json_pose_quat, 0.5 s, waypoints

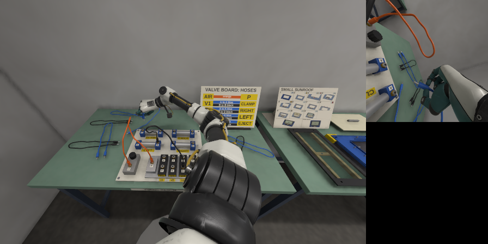R 529 -537 176, 61 -3 -79, 52 77 37, 2, tips 18 35 106, 20 57 108, 6 46 63, -10 44 55, -23 42 51. Base. Head -64 40. Camera 31 -83 660, 32 -68 -65, -90 -43 1
{"arm": {"position": [0.529, -0.537, 0.176], "rotation": [0.310, 0.324, 0.889, 0.094], "gripper": 0.002, "thumb": [0.018, 0.035, 0.106], "index": [0.020, 0.057, 0.108], "middle": [0.006, 0.046, 0.063], "ring": [-0.010, 0.044, 0.055], "little": [-0.023, 0.042, 0.051]}, "base": [0.000, 0.000, 0.000], "head": [-1.125, 0.706]}

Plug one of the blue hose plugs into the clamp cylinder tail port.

{"arm": {"position": [0.533, -0.524, 0.175], "rotation": [0.466, 0.106, 0.878, -0.001], "gripper": 0.000, "thumb": [0.019, 0.044, 0.102], "index": [0.021, 0.048, 0.103], "ring": [-0.010, 0.043, 0.054], "little": [-0.022, 0.042, 0.051]}}
